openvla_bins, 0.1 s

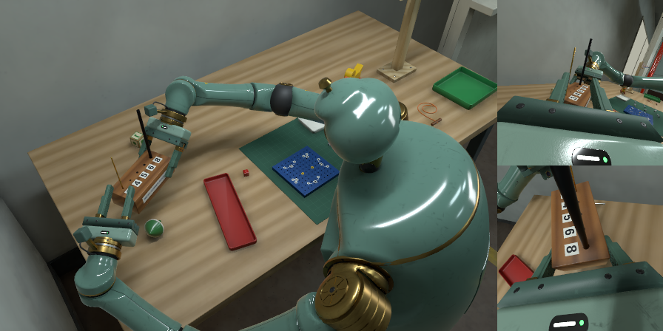R -245 5 1160, -34 94 -2, -89 -32 33, 80. L -292 59 1010, 10 -88 46, 99 6 -10, 40. Base. Camera 967, -2 -68 -73

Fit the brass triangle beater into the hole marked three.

124 131 130 128 136 137 162 128 127 126 128 128 128 92 128 128 128
